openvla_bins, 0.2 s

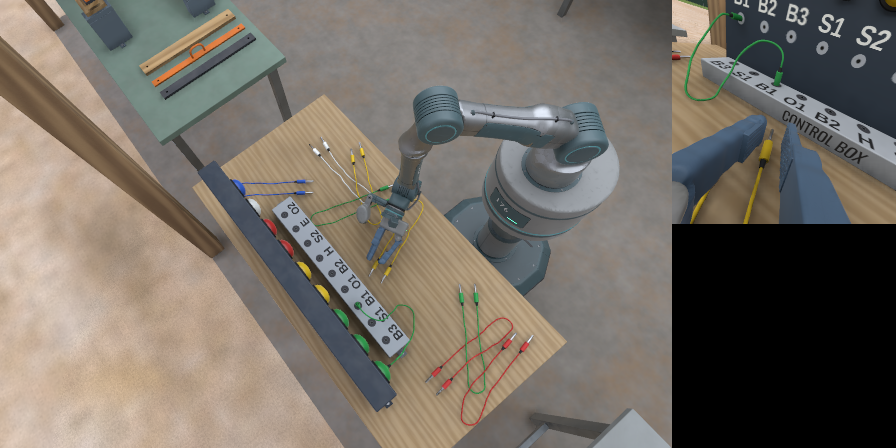R 116 108 1379, -43 90 8, -87 -43 25, 23. Base. Camera 1382, -9 -35 -93

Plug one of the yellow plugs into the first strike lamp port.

131 131 132 130 129 130 66 128 128 128
